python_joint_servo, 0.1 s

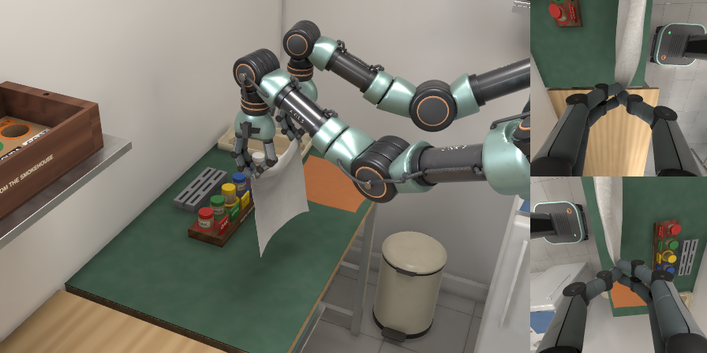R joints 53 -17 61 -11 -114 9, 632 -90 382, 1 0 -100, 100 0 1, 0, tips 0 -4 142, 12 6 145, -12 5 145. L joints 53 -15 62 -10 -115 8, 636 107 383, 2 0 -100, -100 0 -2, 0, tips 0 7 142, 12 -3 145, -12 -5 145. Torso joints 942. Base. Camera 67 1111 1106, 40 -74 -54, -87 -48 2
right.servo_j([0.926, -0.296, 1.070, -0.195, -1.998, 0.160])
right.gripper.move(0.000)
right.move_thumb(0.000, -0.004, 0.142)
right.move_index(0.012, 0.006, 0.145)
right.move_middle(-0.012, 0.005, 0.145)
left.servo_j([0.923, -0.270, 1.086, -0.180, -2.000, 0.138])
left.gripper.move(0.000)
left.move_thumb(0.000, 0.007, 0.142)
left.move_index(0.012, -0.003, 0.145)
left.move_middle(-0.012, -0.005, 0.145)
torso.move(0.942)
base.move(0.000, 0.000, 0.000)

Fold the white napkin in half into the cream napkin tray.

right.servo_j([0.922, -0.296, 1.078, -0.194, -2.002, 0.158])
right.move_thumb(0.000, 0.011, 0.134)
right.move_index(0.012, -0.008, 0.138)
right.move_middle(-0.012, -0.008, 0.138)
left.servo_j([0.921, -0.273, 1.091, -0.184, -2.003, 0.138])
left.move_thumb(0.000, -0.006, 0.136)
left.move_index(0.012, 0.008, 0.139)
left.move_middle(-0.012, 0.006, 0.139)
base.move(0.036, -0.018, -0.036)
